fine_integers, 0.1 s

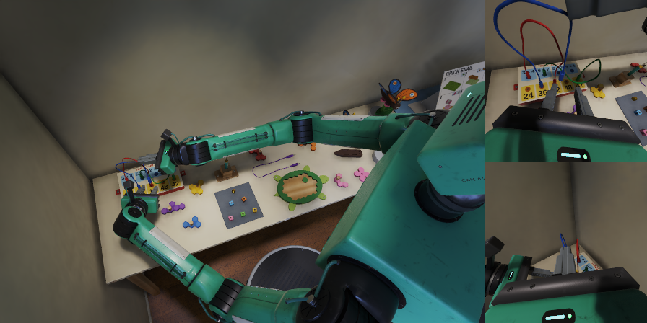R 757 149 271, 76 53 -37, 58 -82 1, 0. L 718 187 160, 48 -65 -59, -80 -59 0, 35. Base. Camera 217 380 1108, 28 -45 -85, -79 -61 6
75706,14889,27094,-22456,-7172,-15207,0,71764,18704,15956,22200,-11195,11256,3463,0,0,0

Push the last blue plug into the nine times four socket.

75642,14187,25395,-22463,-7161,-15201,0,71430,18283,16790,21271,-12273,10776,3462,-6,-17,-3
